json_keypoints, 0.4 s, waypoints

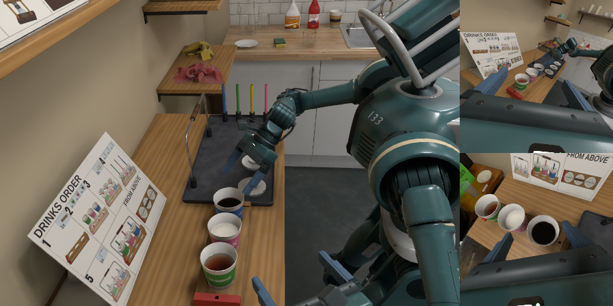R 451 83 188, 52 45 -72, 66 -75 1, 100. L 279 477 329, 55 -82 -16, -83 -56 0, 110. Base. Camera 274 867 827, 20 -80 -57, -98 -20 -5
{"right": {"points": [388.2, 28.1, 275.0, 410.9, 127.7, 187.9, 490.8, 37.7, 189.0]}, "left": {"points": [212.3, 575.1, 348.2, 225.0, 440.5, 329.5, 332.6, 513.5, 328.9]}, "base": [0.0, 0.0, 0.000]}

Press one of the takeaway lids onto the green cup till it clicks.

{"right": {"points": [347.7, -19.0, 255.9, 367.8, 80.1, 167.6, 448.8, -9.1, 168.2]}, "left": {"points": [212.3, 575.0, 348.4, 225.0, 440.4, 329.6, 332.5, 513.4, 329.1]}, "base": [0.0, -0.2, 0.000]}
